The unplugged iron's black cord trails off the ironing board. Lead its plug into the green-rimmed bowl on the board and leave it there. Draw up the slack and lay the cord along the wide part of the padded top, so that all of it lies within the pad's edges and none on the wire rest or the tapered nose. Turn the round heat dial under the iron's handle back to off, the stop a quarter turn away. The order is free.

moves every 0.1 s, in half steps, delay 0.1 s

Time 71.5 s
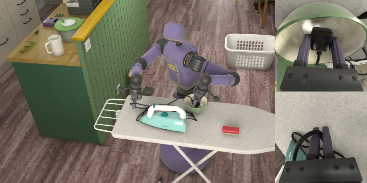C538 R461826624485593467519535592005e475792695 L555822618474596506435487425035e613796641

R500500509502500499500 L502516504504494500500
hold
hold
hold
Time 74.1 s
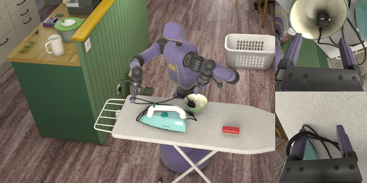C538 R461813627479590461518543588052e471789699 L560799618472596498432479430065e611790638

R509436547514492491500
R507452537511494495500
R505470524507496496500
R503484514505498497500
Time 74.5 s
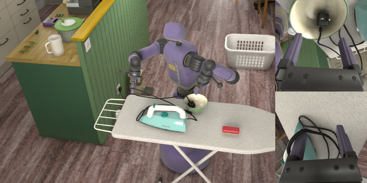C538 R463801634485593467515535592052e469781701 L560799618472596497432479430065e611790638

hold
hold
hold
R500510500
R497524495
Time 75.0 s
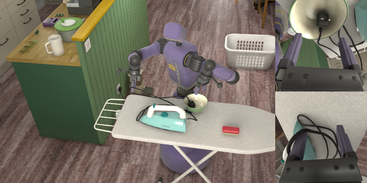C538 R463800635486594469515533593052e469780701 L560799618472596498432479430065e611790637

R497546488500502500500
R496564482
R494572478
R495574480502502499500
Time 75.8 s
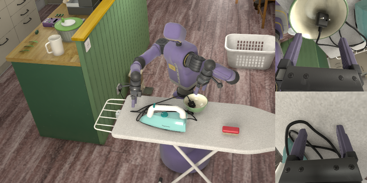C538 R463825626484595472517531594052e474791695 L560799618472596497432479430065e611790638

R537458511504502507500
R532444516
R526436521498498496500
R520432528497496495500
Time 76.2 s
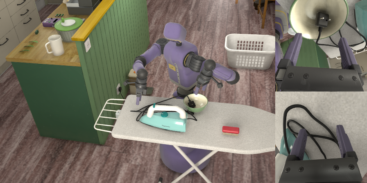C538 R470817628479594473517530594052e475787695 L560799618472596497432478430065e611790638

R515432540496496493500
R509436547495496494500
R505452538496496495500
R503470525498498496500
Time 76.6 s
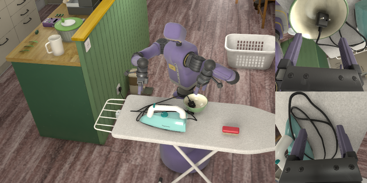C538 R473803635484594470516533593052e470782699 L560799618472596498432479430065e611790637

R502486513e496484506
Re501490502 Le498498496
R500498504
hold
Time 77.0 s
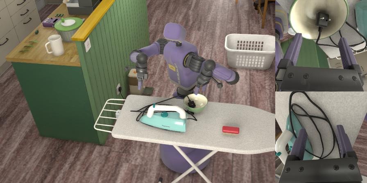C538 R473799638485594469515533593052e469780701 L560799618472596498432479430065e611790637

L500498504499500498492
L491498500499496498500
L480498496498492501500
L462498490496484500492
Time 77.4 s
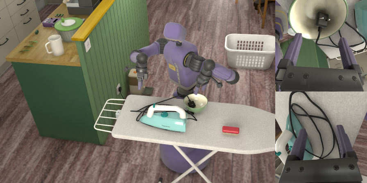C538 R473799638486594469515533593052e469780701 L559799617473596497433479429060e611789637

L443498483495474498500
L430502479493468499492
L422506476491464500500
L421518474493464499492
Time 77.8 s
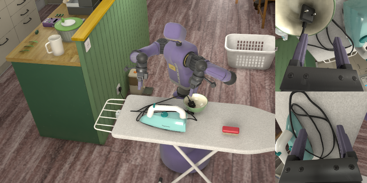C538 R473799638485594469515533593052e469780701 L545799612476596487449476418044e600784628

L425530474493466499500
L436536478494470501494
L449534482494476501500
L466524490494482501500
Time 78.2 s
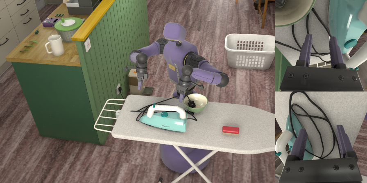C538 R473799638486594469515533593052e469780701 L531805607481596479468473409030e591782623

L480514496496490502500
L491506500498496501500
hold
hold
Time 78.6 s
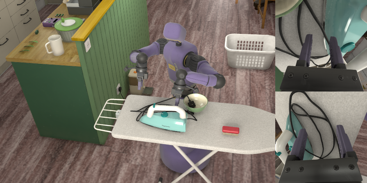C538 R473799638486594469515533593052e469780701 L526809605483595475476471407030e587783621

L497510499500500500494
L496524495
L495538494
L494542492
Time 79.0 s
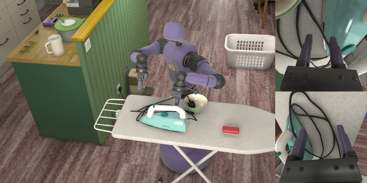C538 R473799638486594469515533593052e469780701 L525812604483595475476471407026e587783621

L493536495
L495526498
L497514499
hold
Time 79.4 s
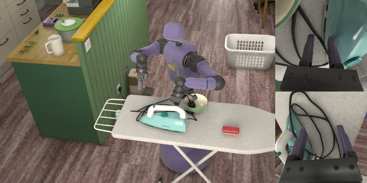C538 R473799638486594469515533593052e469780701 L523821602483595475476471407024e587785621

hold
L502498504500500500495
hold
hold
hold
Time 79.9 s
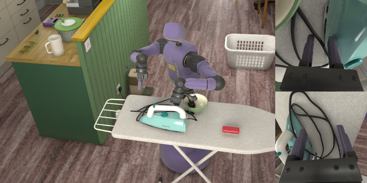C538 R473799638486594469515533593052e469780701 L523821602483595475476471407023e587786621

L499498503500500500495
hold
L502498504498500501495
hold
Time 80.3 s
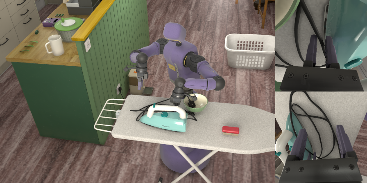C538 R473799638486594469515533593052e469780701 L523821602483595475476471407014e587786621

L502498504500500500497
L499498503
hold
hold
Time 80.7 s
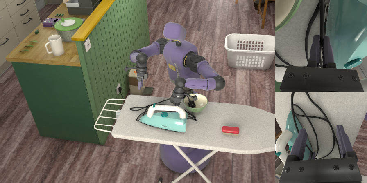C538 R473799638486594469515533593052e469780701 L523821602483595475476471407005e587786621

L502498504500500500497
hold
hold
L503504505500500491504
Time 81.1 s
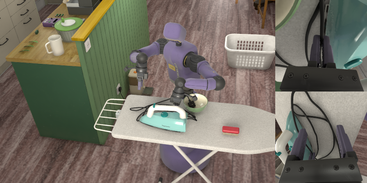C538 R473799638486594469515533593052e469780701 L523821602483595475476471407005e587786621

L504512509503502483500
L508520512507504472500
L511526513507506463504
L510522511507506468500
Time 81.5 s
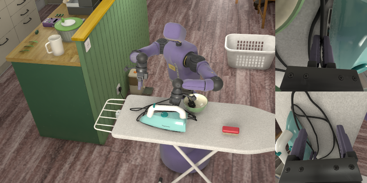C538 R473799638486594469515533593052e469780701 L524824603494597478472477407005e583786619

L507514510505502478500
L504506507501500488500
L503500505
hold
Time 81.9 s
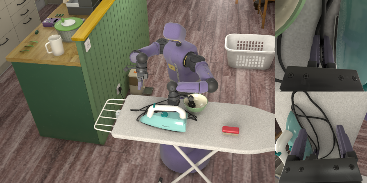C538 R473799638486594469515533593052e469780701 L526828604512597481466486407005e576787618

hold
L499498503500502500517
hold
L502498504500500500500
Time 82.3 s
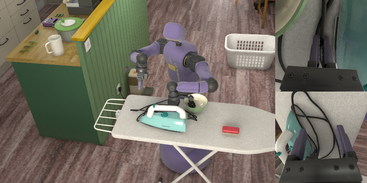C538 R473799638486594469515533593052e469780701 L526828604512597481465486407005e576787618

L502498504
hold
hold
hold
L500488504
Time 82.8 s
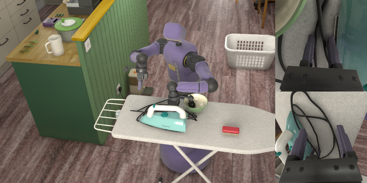C538 R473799638486594469515533593052e469780701 L526828604512597481465486407022e576787618

L499476507e490486498
L498460510
L500446513499502503522
L504440518498504505500
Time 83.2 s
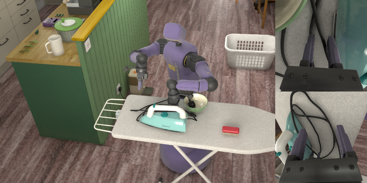C538 R473799638486594469515533593052e469780701 L526821606511597481465486407022e576783618

L511440522497506508500
L518436529498512514500
L526430536498516519500
L531434536497518521500
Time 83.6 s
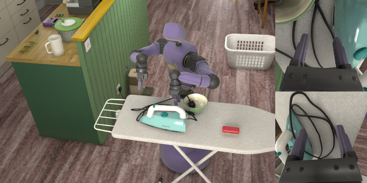C538 R473799638486594469515533593052e469780701 L528809610503598479461482410044e580781619

L529446532496518520500
L520462523498514514500
L511476517500508509500
L504488509
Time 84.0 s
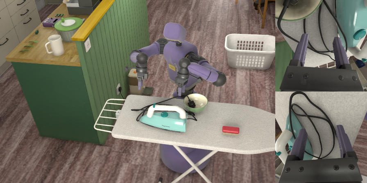C538 R473799638486594469515533593052e469780701 L534797616486596477454473416044e588779622

hold
hold
hold
R497504499496500500514
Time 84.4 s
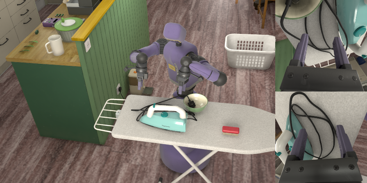C538 R473799638486594469515533593052e469780701 L534796617484596477453473416044e589779622

R493512490492500502500
R484524477487500502500 L500498504
R477536467481500502500
R472544460478502504500
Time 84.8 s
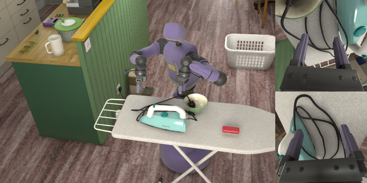C538 R470803633485591462515540590066e468782702 L534796617485596477453473416044e589779622

R471546459476502505500
R471542459475500503500
R474538464478500504500
R481528476482502504500
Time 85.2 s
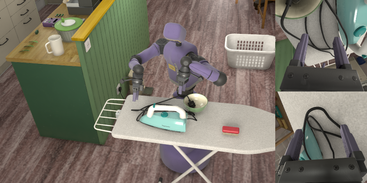C538 R464813624482583447515555582066e468790702 L534796617485596477453473416044e589779622

R491516486487502502500
R496506495494500501500
hold
R502498504
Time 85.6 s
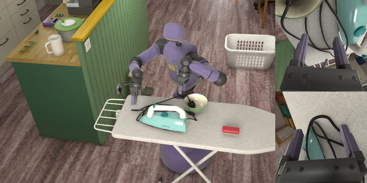C538 R461816620480579442514561578066e468794702 L534796617485596477453473416044e589779622

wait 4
R501498502
hold
hold
hold
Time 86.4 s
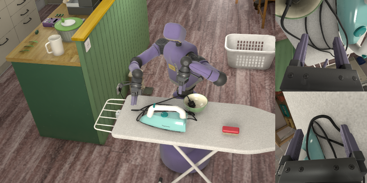C538 R462816620480579441514561578066e468794702 L534796617485596477453473416044e589779622

R500508496
R497518486
R496526482
R495528480
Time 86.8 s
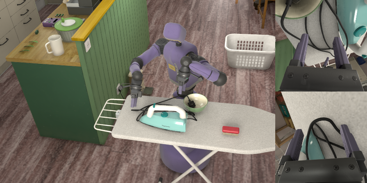C538 R461820616481579442514561578066e470795700 L534796617485596477453473416044e589779622

R495524485
R497518490
R498510496
R499506498500500500493
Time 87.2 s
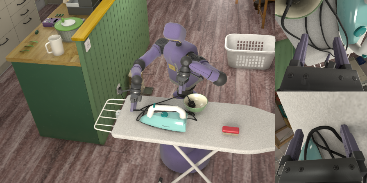C538 R460824614480579442514561578066e473795697 L534796617484596477453473416044e589779622

hold
R500504500498500501493
hold
R502498504498500501493
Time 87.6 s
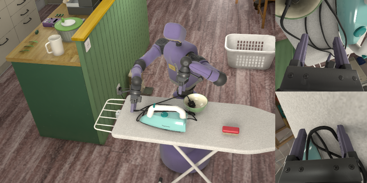C538 R460825613481579442514561578054e474795696 L534796617485596478453473416044e589779622

hold
R501496506498500501493
R501496506
R503498505500500500493
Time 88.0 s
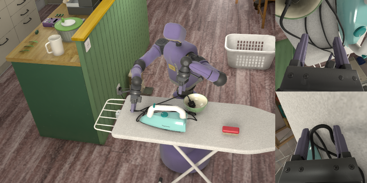C538 R460825613480579442514561578041e473796697 L534796617485596477453473416044e589779622

hold
R502498504500500500493
hold
R501498506498500501493
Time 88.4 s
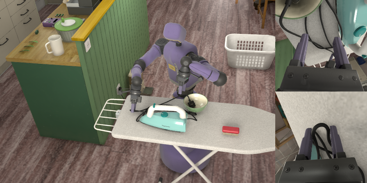C538 R460825613480579442514561578030e474796696 L534796617485596477453473416044e589779622

R501498506
R503498505499500498493
hold
R500498504500500500493
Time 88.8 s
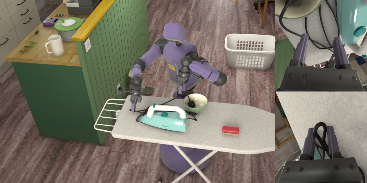C538 R460825613481579441514561578020e473796697 L534796617485596477453473416044e589779622

R500498504
hold
R503498505
hold
R501498506500500500492
R501498506500500500492
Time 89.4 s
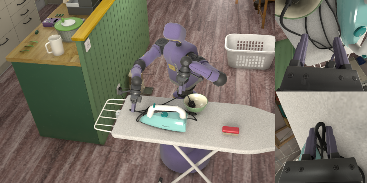C538 R460825613480579442514561578016e473796697 L534796617485596477453473416044e589779622

R502498504500500500507
hold
hold
hold
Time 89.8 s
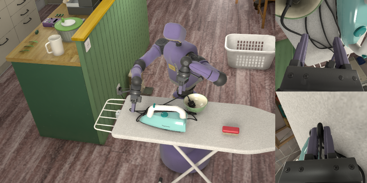C538 R460825613481579442514561578015e474796696 L534796617485596477453473416044e589779622

R501498506498500501497
R500500509503500501500
R495504513509498500500
R492504515513496498500
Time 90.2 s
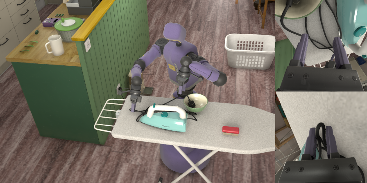C538 R459825614480580443514560579014e474795696 L534796617485596477453473416044e589779622

R494504514511498499500
hold
hold
R503498505500500500532
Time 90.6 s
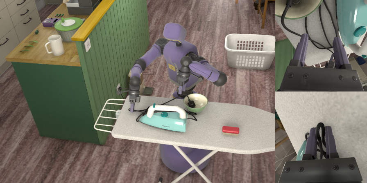C538 R458826615482583448513555583014e474794696 L534796617485596477453473416044e589779622

hold
hold
hold
hold
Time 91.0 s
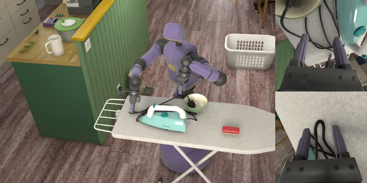C538 R458826615482583448513555583045e474794695 L534796617485596477453473416044e589779622

hold
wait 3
R503494510
R503486516
R507472523
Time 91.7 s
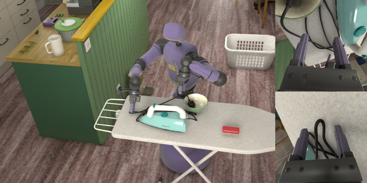C538 R458825616481583448513555583046e474794696 L534796617485596477453473416044e589779622

R509458531
R508450539504498500500
R505448542509498500500
R499444552513498500500
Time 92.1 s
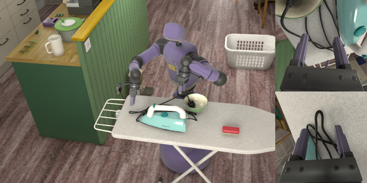C538 R460816622482584450512553584046e469792700 L534796617485596477453473416044e589779622

R492440562521496501500
R488442562522494500500
R488446557522494500500
R491458545518496500500
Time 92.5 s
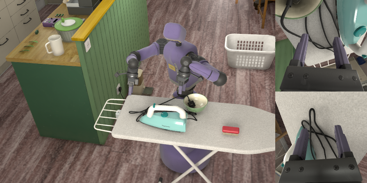C538 R457803634482591461509540591046e466784704 L534796617485596477453473416044e589779622

R495474531512498501500
R498486519507498501500
hold
hold
